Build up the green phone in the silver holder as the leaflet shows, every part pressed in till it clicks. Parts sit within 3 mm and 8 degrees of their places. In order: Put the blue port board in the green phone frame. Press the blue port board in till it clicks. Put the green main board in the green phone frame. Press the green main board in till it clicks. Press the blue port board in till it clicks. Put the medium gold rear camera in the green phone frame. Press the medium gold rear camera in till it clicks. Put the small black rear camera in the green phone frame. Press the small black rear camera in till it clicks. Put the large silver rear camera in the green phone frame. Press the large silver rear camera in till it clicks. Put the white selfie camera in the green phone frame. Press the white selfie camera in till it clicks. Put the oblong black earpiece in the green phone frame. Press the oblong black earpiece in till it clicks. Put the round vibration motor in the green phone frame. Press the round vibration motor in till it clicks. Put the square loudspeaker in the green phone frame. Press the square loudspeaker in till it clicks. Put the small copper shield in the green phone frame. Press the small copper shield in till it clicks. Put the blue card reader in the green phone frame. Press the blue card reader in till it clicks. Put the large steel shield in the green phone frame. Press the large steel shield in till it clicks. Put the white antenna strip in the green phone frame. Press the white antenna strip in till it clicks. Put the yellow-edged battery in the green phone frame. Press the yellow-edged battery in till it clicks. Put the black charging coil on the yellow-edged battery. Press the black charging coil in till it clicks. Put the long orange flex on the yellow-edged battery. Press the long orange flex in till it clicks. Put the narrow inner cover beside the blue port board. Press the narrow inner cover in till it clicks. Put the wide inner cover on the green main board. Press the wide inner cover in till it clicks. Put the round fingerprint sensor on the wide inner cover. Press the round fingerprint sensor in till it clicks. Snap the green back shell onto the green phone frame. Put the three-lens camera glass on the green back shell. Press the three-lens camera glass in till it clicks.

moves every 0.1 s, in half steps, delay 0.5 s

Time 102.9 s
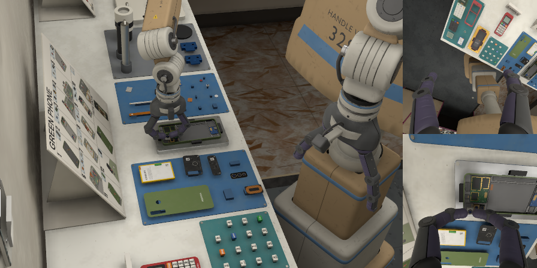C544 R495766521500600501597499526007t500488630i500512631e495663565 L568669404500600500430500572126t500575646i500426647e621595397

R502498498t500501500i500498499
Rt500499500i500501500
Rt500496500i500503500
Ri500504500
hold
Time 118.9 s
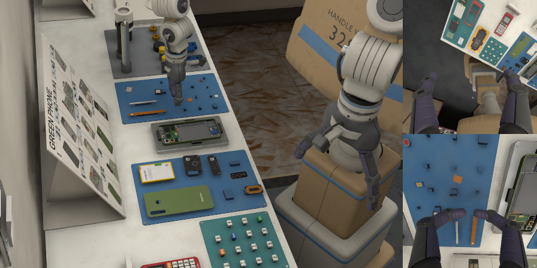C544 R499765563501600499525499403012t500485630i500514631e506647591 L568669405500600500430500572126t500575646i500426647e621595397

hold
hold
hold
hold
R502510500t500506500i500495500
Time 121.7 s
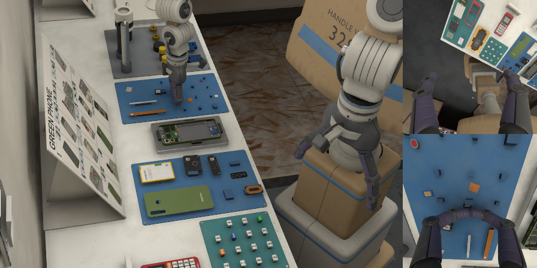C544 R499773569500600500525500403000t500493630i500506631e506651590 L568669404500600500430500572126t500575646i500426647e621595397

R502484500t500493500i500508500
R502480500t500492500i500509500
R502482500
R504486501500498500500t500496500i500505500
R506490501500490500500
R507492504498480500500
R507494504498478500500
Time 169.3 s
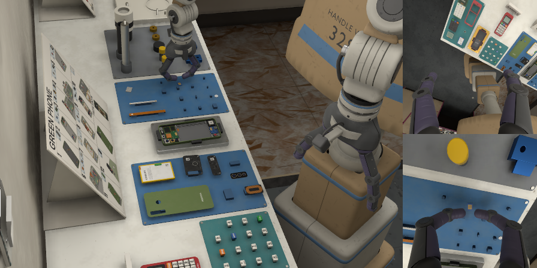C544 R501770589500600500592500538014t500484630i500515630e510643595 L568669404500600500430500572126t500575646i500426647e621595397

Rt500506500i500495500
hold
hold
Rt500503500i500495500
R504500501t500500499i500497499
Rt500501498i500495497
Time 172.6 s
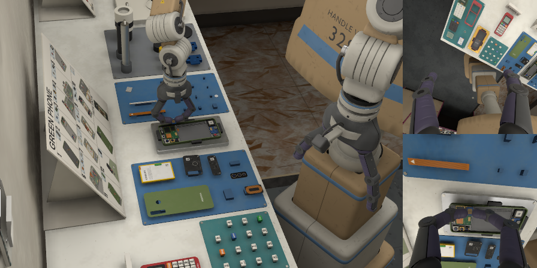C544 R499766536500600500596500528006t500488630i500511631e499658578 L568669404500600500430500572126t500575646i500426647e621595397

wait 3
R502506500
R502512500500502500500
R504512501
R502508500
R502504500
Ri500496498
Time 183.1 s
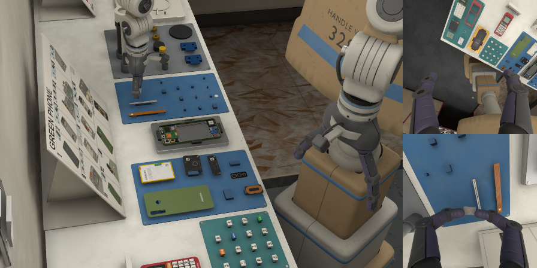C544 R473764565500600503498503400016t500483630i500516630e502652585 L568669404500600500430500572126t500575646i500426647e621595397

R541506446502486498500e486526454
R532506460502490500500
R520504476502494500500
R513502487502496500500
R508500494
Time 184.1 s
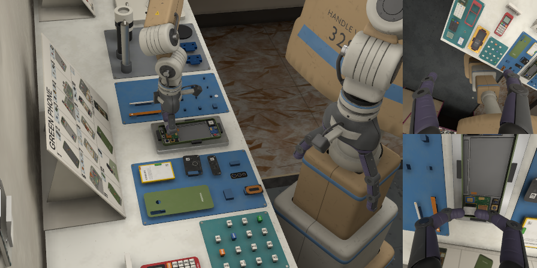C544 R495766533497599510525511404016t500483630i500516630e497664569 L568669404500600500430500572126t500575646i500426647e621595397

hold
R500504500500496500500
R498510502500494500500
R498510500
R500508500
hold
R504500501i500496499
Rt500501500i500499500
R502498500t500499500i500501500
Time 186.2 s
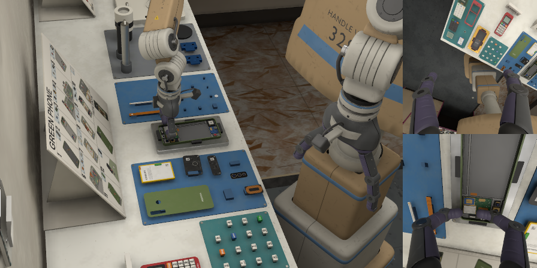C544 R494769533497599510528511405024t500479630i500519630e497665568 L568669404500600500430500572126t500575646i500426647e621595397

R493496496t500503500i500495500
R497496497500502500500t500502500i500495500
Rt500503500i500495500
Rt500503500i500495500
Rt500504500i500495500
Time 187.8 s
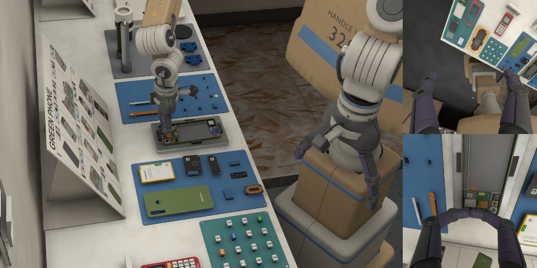C544 R492766533497599510526511404000t500493631i500506632e497664568 L568669404500600500430500572126t500575646i500426647e621595397

R503508503
R503512503t500504499i500494498
R503514503
hold
Rt500503499i500495499
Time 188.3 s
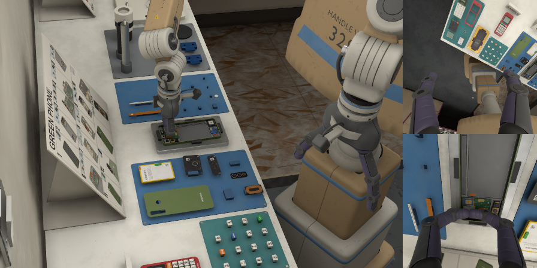C544 R494769533498600510526510404000t500492630i500505630e498665569 L568669404500600500430500572126t500575646i500426647e621595397

hold
hold
R503504505
R503498505t500501500i500499500
R503486505t500497501i500506501
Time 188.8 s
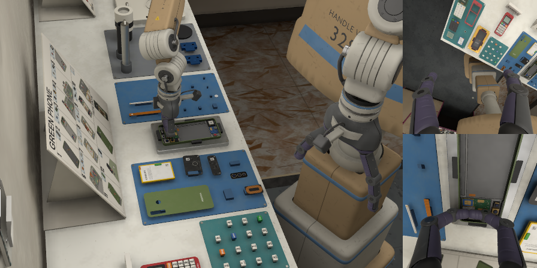C544 R494770533498600509526509404000t500492629i500504629e498666568 L568669404500600500430500572126t500575646i500426647e621595397

R501476506t500495501i500508501
R489472522i500508501
R474476543i500505501
R456482568498502500500
R445488588496502499500
R445496590496502499500
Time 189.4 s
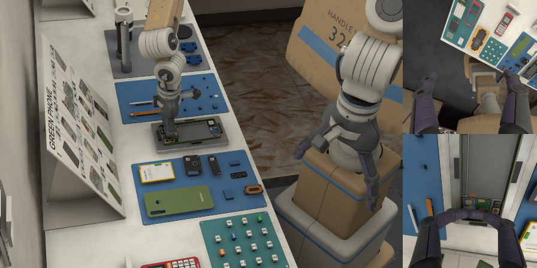C544 R494769534498600509526510404000t500490629i500507630e498665569 L567669404500600500430500572126t500575646i500426647e621595397

R450502579
R462506561498502502500
R472506545
R483506529
R492504517
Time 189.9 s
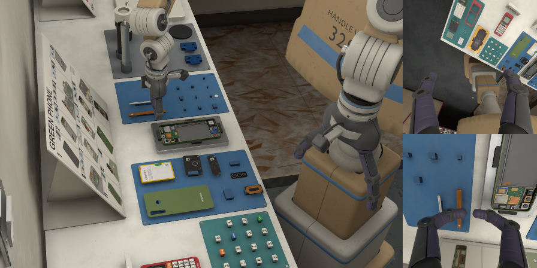C544 R484765549498600508525508403009t500487630i500513630e500657579 L568669405500600500430500572126t500575646i500426647e621595397

hold
R502498502
hold
hold
hold
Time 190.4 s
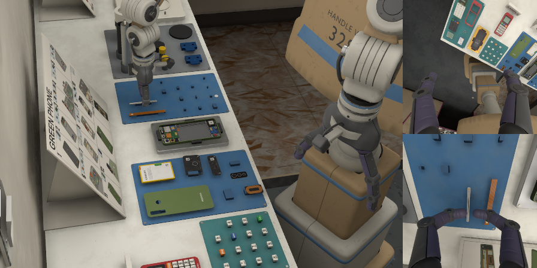C544 R476767562498600506524507403009t500487630i500513630e502655583 L568669404500600500430500572126t500575646i500426647e621595397

R504506501
R504514501
R504516501
R502512500
R502508498500500500500
hold
R502498500
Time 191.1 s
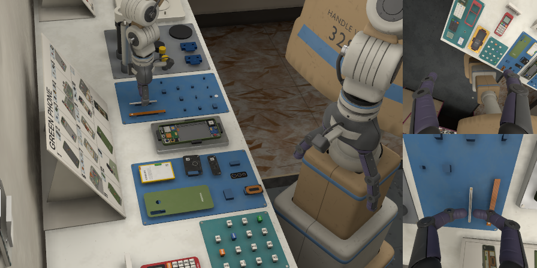C544 R476768563498600507524507403009t500487630i500513630e502655583 L568669404500600500430500572126t500575646i500426647e621595397

Rt500506500i500495500
hold
Ri500495500
Rt500504500i500495500
Rt500499499i500499499
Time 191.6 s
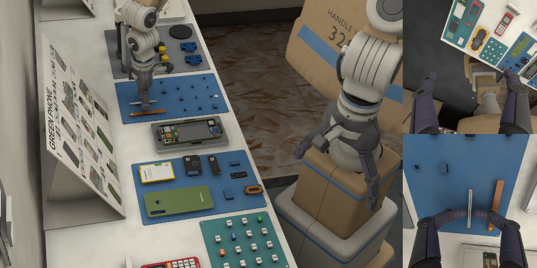C544 R476772563498600507524507403009t500487630i500513630e501658581 L568669404500600500430500572126t500575646i500426647e621595397

Rt500501498i500496497
Rt500502497i500495496
Rt500503498
Ri500496498
hold
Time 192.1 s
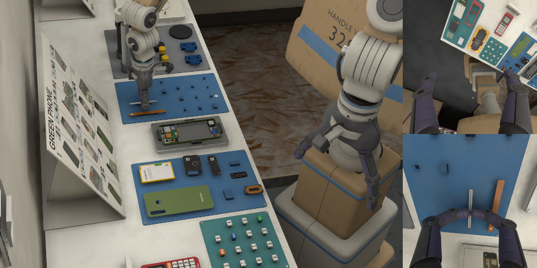C544 R476772563498600507524507403000t500492631i500508631e502658581 L568669404500600500430500572126t500575646i500426647e621595397

R504490501
R504482501
R502474500
R505472497
R521474488502500500500
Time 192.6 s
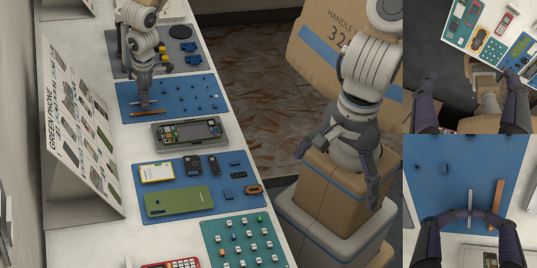C544 R476772563498600507524507403000t500492630i500508630e502658581 L568669404500600500430500572126t500575646i500426647e621595397

R542476477506500501500
R564478461508500500500
R581482450510498500500
R590488444512498503500e485522466
R593494443512498503500
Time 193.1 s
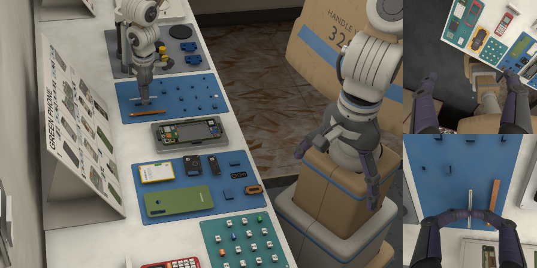C544 R476767562498600507524507403000t500492630i500508630e502655583 L568669404500600500430500572126t500575646i500426647e621595397

R586500447512498503500
R573506457510500500500
R557508466508500500500
R543508475506500501500
R526506485504500501500
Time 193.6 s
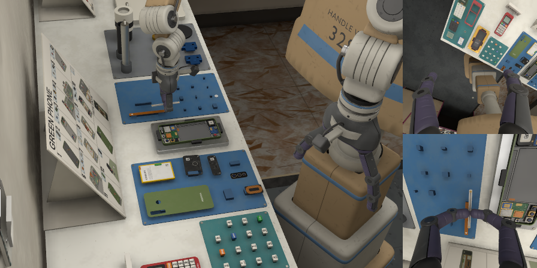C544 R495763551496599515524515404000t500492630i500508630e501656581 L568669404500600500430500572126t500575646i500426647e621595397

R516504491
R509500496
hold
hold
hold
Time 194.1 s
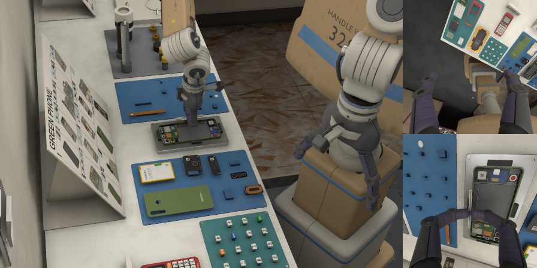C544 R510765541495597522525522406000t500492629i500508630e498667568 L568669404500600500430500572126t500575646i500426647e621595397

R502498500
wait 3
R502504500497500497500
R502512502495500495500
R502512502
R502508500
R502504500
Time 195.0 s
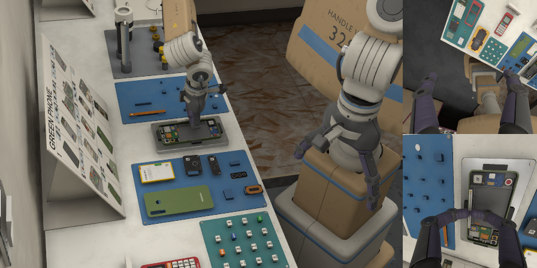C544 R511766541496597523525523406000t500492629i500508630e498669566 L568669404500600500430500572126t500575646i500426647e621595397

Rt500502499
Rt500501500i500499500
Rt500499500i500501500
Rt500496500i500503500
Rt500495500i500504500
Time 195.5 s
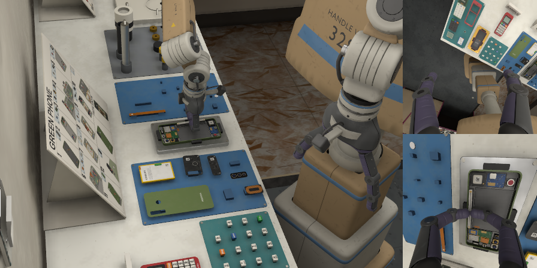C544 R511769541498598520525520405000t500492629i500508630e499669567 L568669405500600500430500572126t500575646i500426647e621595397

R502498498i500504500
hold
hold
R502496500
R502492500
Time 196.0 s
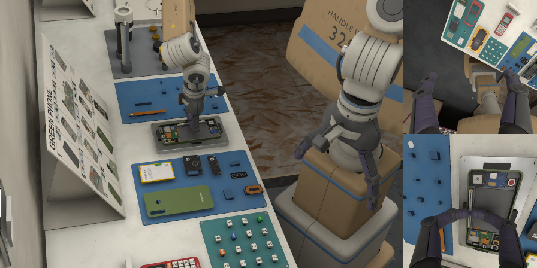C544 R511769541498598520525520405001t500491629i500509630e499669568 L568669404500600500430500572126t500575646i500426647e621595397

R502488500
R502484500t500500501
R502482500500498500500t500494501i500506500
R504486501498486500500t500483502i500518500
R504492499496468499500t500479504i500522504
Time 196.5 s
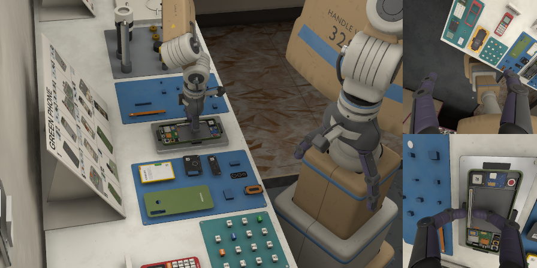C544 R511769541498598520525520405009t500487629i500512631e499669567 L568669404500600500430500572126t500575646i500426647e621595397

R504494501494450499500i500517504
R504494501492436498500
R504496501491428496500
R504496501491424494500
R504494501492422492500
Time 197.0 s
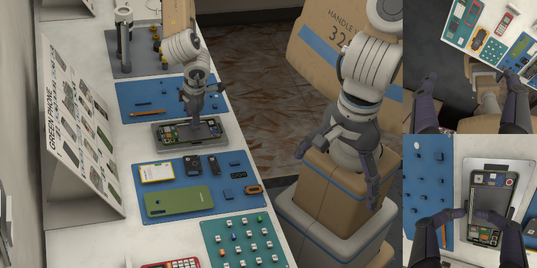C544 R511766541497598520529520406021t500481631i500518631e498667568 L568669404500600500430500572126t500575646i500426647e621595397

R504494499494422492500
R504494499494422492500
R502494498496424491500
R502494500496428491500
R502496498497440493500
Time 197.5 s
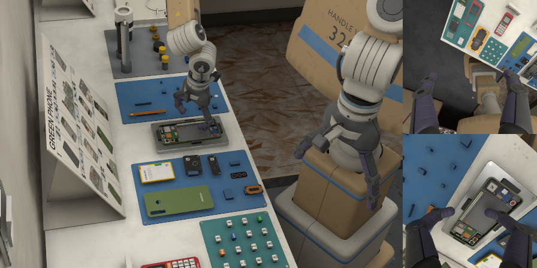C544 R511766541492599510576512436053t500465634i500535635e500664575 L568669404500600500430500572126t500575646i500426647e621595397

R502496500499454496500
R502496500501466496500
R502498500500478498500
R502498498500488498500
hold
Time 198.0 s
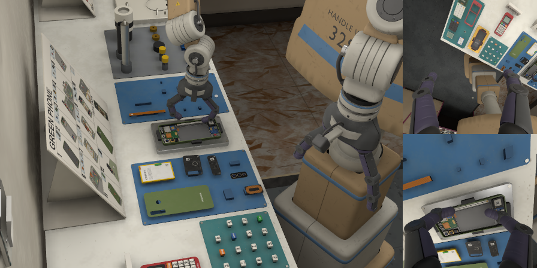C544 R511765540497600501600503497053t500465634i500535635e501659580 L568669404500600500430500572126t500575646i500426647e621595397

hold
hold
hold
hold
R502506500
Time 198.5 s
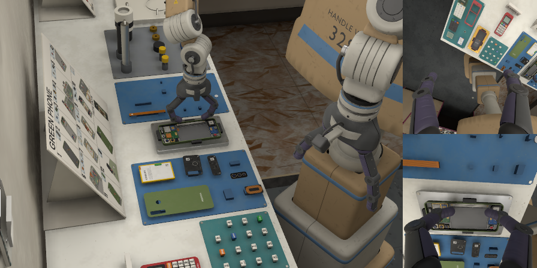C544 R511765540500600500597500525053t500465634i500535635e501658581 L568669404500600500430500572126t500575646i500426647e621595397

R502516500
R504516501
R504510501
R502506500498498502500
R502508500
R502512502500500500500e496504491
R504512501t500499501
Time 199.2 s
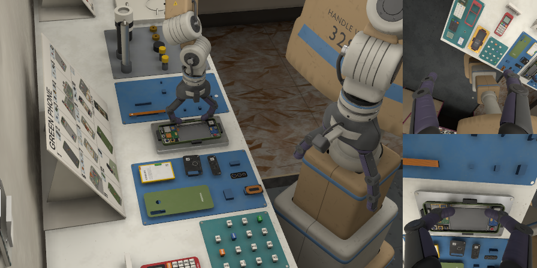C544 R511767540500600500597500525053t500465634i500535635e501660580 L568669404500600500430500572126t500575646i500426647e621595397

Ri500500502
Rt500499502
Ri500500503
Rt500499503
hold
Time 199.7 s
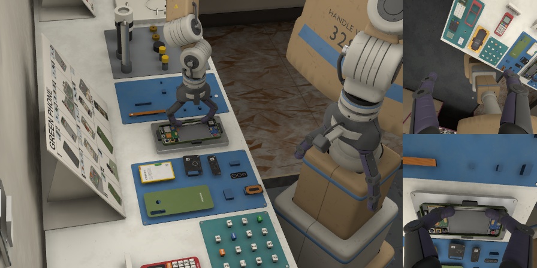C544 R511769540500600500597500526054t500465633i500535633e501660580 L568669404500600500430500572126t500575646i500426647e621595397

R502506502i500501503
R502500502t500499503i500501504
R502490502
R502480498500498500500t500499502i500502504
R495476485500484500500i500501502
R489478467500468500500t500500499i500500499
R479484448500452500500i500499498
R474486435500438500500
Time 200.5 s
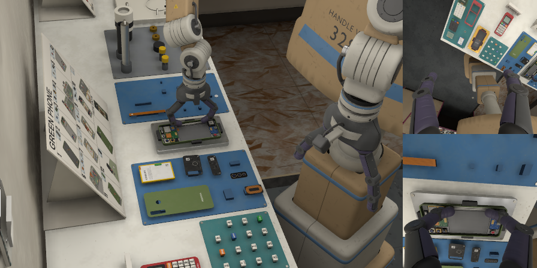C544 R511769540500600500597500526053t500465634i500535634e501660579 L568669404500600500430500572126t500575646i500426647e621595397

R470486426500428502500i500500499
R468488423500424502500
R466494423500424500500
R466498421502422500500
R466500421500422502500
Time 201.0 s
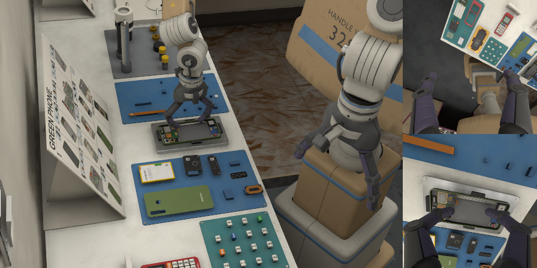C544 R508765534500600500589500545055t500464635i500536637e499660576 L568669404500600500430500572126t500575646i500426647e621595397

R468502423500424502500e487504419
R471506430500432502500e491500422
R475506439500442502500
R483506457500456500500
R489506469500466500500
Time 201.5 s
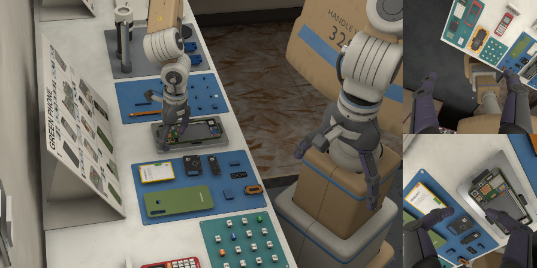C544 R499763514501600500542500591055t500464635i500536636e494664559 L568669404500600500430500572126t500575646i500426647e621595397

R494504480500480502500
R497502487500490502500
R499500496500496502500
R502498498
hold
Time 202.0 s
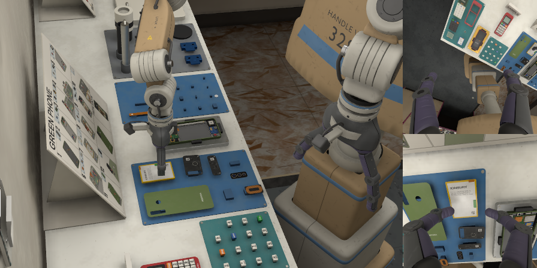C544 R491765498501600500486500599055t500464635i500536636e492665542 L567669404500600500430500572126t500575646i500426647e621595397

hold
hold
R502506500
R502514502
R503516503
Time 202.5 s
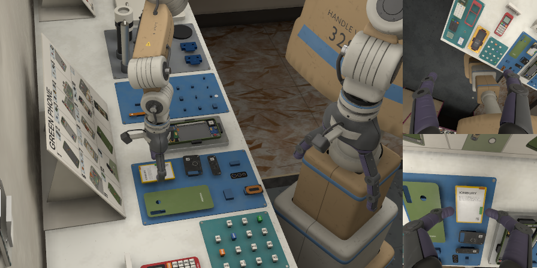C544 R490767495500600500476500597055t500464635i500536636e493665538 L568669404500600500430500572126t500575646i500426647e621595397

R504512501
R504508501
hold
R502500500
Ri500495495
Ri500499499
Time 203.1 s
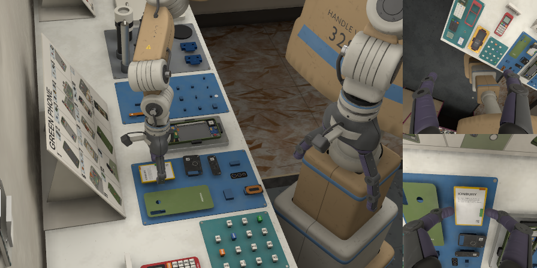C544 R490769495500600500476500597055t500464635i500536636e493667538 L568669404500600500430500572126t500575646i500426647e621595397

Rt500504500i500496500
Rt500506499i500495501
Ri500494499
Rt500504498
Ri500494499
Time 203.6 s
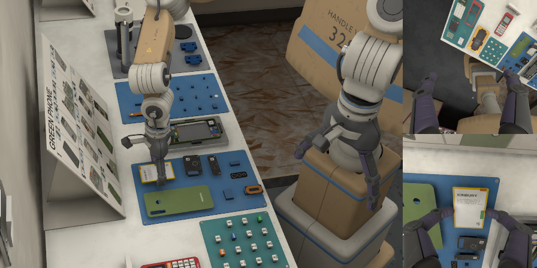C544 R490771495500600500476500597055t500464635i500535635e494667537 L568669404500600500430500572126t500575646i500426647e621595397

hold
Rt500504499i500494499
R504496501
R504488501
R502482500
R502478500i500495498
R505474503t500504499
R516474520i500494497
R528474541t500506497i500493497
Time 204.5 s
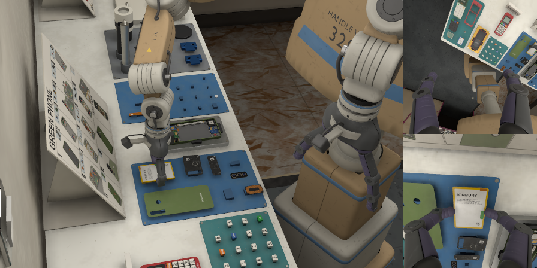C544 R490771495500600500476500597052t500465634i500534634e494667538 L568669404500600500430500572126t500575646i500426647e621595397

R542478567i500491497
R553482582500498498500t500507497i500490497
R559488593
R561494594
R558502589500498498500
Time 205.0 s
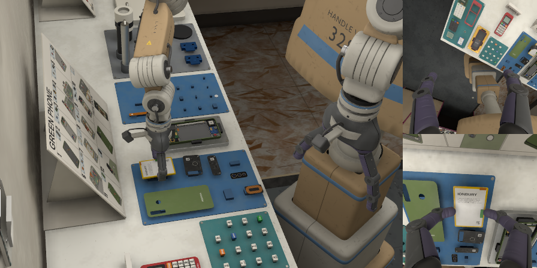C544 R491766496500600500476500597049t500466634i500532634e492665541 L567669404500600500430500572126t500575646i500426647e621595397

R550506577
R538508558
R528508541
R519506527
R511504515
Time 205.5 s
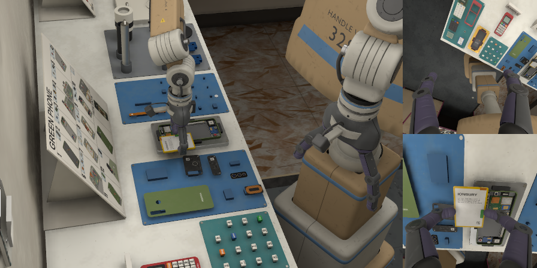C544 R504762517500600500475500597050t500467633i500533634e493662561 L568669405500600500430500572126t500575646i500426647e621595397

R507500506
hold
hold
hold
hold
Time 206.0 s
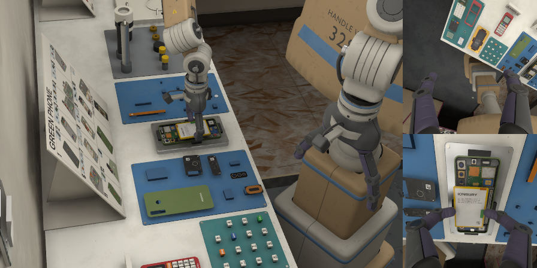C544 R513765531501600500474500597050t500467633i500533634e497661572 L568669404500600500430500572126t500575646i500426647e621595397

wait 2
R502504500499500504500
R502510500501500506500
R504510501
R504508501500500502500
hold
R502500500t500505498i500492497
R502498500t500502500i500497499
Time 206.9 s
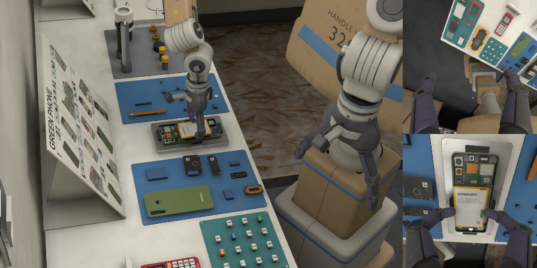C544 R513766532500600500474500597050t500467633i500533634e498661572 L568669404500600500430500572126t500575646i500426647e621595397

R502494500t500499502i500501502
R502490500
R502488500i500502502
R502484498t500498502
R502482498500502500500t500499500i500500499
